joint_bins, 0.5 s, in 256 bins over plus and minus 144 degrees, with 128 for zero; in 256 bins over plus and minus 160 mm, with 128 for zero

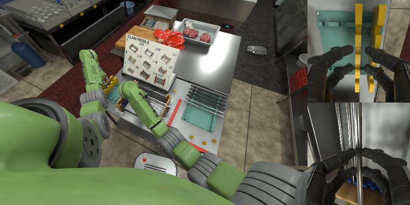R joints -53 19 28 61 118 122 20, 475 183 116, 36 -9 -93, -90 22 -37, 7, tips 18 -11 146, 18 11 146, -18 12 146, -18 -11 146. L joints 33 35 22 43 138 123 0, 553 511 99, 1 0 -100, 24 97 0, 17, tips 18 17 146, 18 -17 147, -18 -17 147, -18 17 146. Torso joints 763. Base. Head 13 60. Camera 99 19 785, 49 11 -87, 23 -97 0

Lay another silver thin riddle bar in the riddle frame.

128 129 123 127 132 121 134 0 128 128 128 128 128 128 128 128 128 128 128 128 128 128 128 128 128 128 128 36 128 128 128 128 128 128 128 128 128 128 128 128 128 128 128 128 128 128
